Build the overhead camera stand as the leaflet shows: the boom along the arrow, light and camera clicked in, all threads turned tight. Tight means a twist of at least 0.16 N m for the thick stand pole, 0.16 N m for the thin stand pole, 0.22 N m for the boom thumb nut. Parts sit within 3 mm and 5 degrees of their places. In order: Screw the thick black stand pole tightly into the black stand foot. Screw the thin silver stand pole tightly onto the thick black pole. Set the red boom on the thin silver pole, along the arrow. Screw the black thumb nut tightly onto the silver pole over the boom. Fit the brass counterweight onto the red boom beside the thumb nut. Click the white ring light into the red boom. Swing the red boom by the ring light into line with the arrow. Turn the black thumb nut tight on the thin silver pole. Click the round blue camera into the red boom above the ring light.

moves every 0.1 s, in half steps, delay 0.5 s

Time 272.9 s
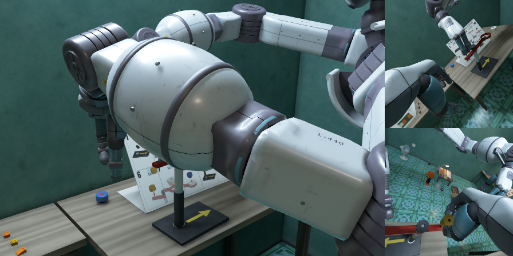C518 R476581475500600500526500403029t521533653i534583654m509582654e543511576 L458573416500600500534500406060t521482653i534402655m509401654e549547324

R500512500
R500514500
R500514500
R500510500
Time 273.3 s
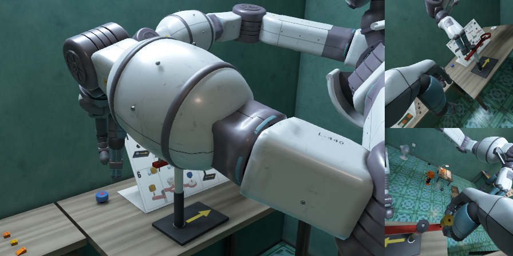C518 R476582475500600500526500403029t521533653i534583654m509582654e543511576 L458573416500600500534500406060t521482653i534402655m509401654e549547325

R500504500
hold
hold
hold
